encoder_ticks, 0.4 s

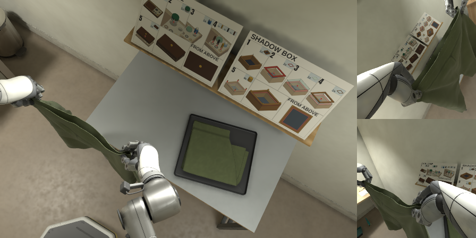R joints 143 82 -115 119 134 -35 50, 552 -131 1427, -16 62 -77, 97 25 0, 0, tips 18 48 131, 26 61 135, 6 59 135, -11 54 131. L joints 123 79 -80 122 100 -77 43, 551 200 1430, 7 16 -99, -90 43 0, 0, tips 18 -46 132, 18 -60 135, 6 -59 134, -11 -54 131. Torso joints 811. Base. Camera 421 -308 2322, 33 10 -94, 49 -87 8
3678,2983,741,3398,3568,1646,2622,0,18,48,131,26,61,135,6,59,135,-11,54,131,3448,2952,1137,3432,3186,1177,2538,0,18,-46,132,18,-60,135,6,-59,134,-11,-54,131,811,0,0,2048

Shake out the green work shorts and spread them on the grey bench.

3678,2984,741,3398,3568,1645,2622,0,20,69,121,22,43,127,6,51,131,-11,55,131,3449,2952,1137,3431,3186,1176,2539,0,21,-71,120,21,-41,127,6,-51,131,-11,-55,131,811,0,0,2048
